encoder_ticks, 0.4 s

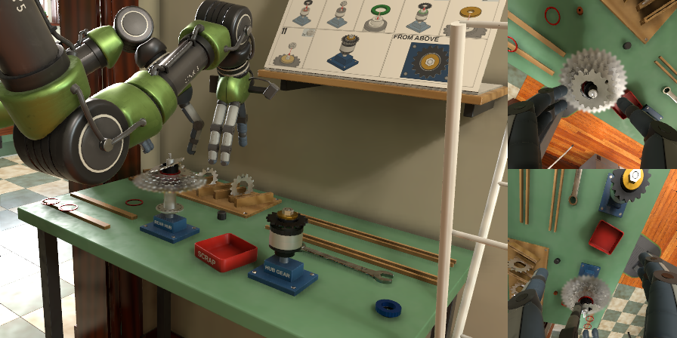R joints -23 21 99 10 -81 167, 584 12 200, 0 0 -100, -79 -61 0, 126, tips 0 -75 146, 12 74 147, -12 74 147. L joints -5 6 116 23 -88 149, 521 142 181, 1 -1 -100, 75 -66 1, 71, tips 0 45 146, 12 -44 147, -12 -44 146. Torso joints 733. Base. Camera 50 -757 435, 58 76 -28, 80 -60 5
1786,2283,3173,2157,1131,3947,126,0,-75,146,12,74,147,-12,74,147,1996,2111,3370,2311,1052,3745,71,0,45,146,12,-44,147,-12,-44,146,733,0,0,2048

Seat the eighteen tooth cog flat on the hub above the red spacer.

1786,2282,3174,2157,1131,3947,126,0,-75,146,12,74,147,-12,74,147,1997,2116,3373,2315,1039,3738,71,0,44,146,12,-43,147,-12,-44,146,733,0,0,2048
